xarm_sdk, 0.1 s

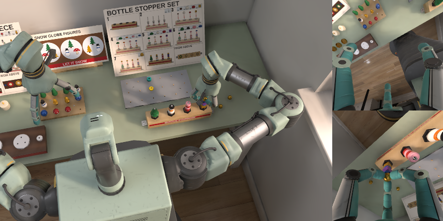R 389 -392 113, -1 0 -100, 92 38 -1, 14, tips 0 -16 132, 13 7 132, -13 7 133. L 351 152 375, 0 0 -100, 0 -100 0, 142, tips 0 82 147, 71 -41 147, -71 -41 147. Base. Camera -248 -54 1315, 45 -13 -88, -22 -98 3
right.set_servo_cartesian([389.4, -392.1, 113.3, -179.7, -0.1, 112.5])
right.set_gripper_position(83)
right.move_thumb(0.0, -15.7, 132.2)
right.move_index(12.6, 7.3, 132.2)
right.move_middle(-12.7, 7.3, 132.6)
left.set_servo_cartesian([351.1, 152.1, 375.2, -179.9, 0.1, 0.0])
left.set_gripper_position(850)
left.move_thumb(0.0, 82.0, 146.6)
left.move_index(71.1, -41.0, 146.5)
left.move_middle(-71.1, -41.0, 146.5)
base.move(0.0, 0.0, 0.0)

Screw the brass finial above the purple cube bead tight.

right.set_servo_cartesian([389.9, -391.7, 113.6, -179.7, -0.1, 129.7])
right.set_gripper_position(105)
right.move_thumb(0.0, -18.2, 132.2)
right.move_index(14.7, 8.2, 132.2)
right.move_middle(-14.2, 8.4, 132.6)
left.set_servo_cartesian([351.0, 152.1, 375.6, -180.0, 0.1, 0.0])
base.move(0.1, 0.0, 0.0)
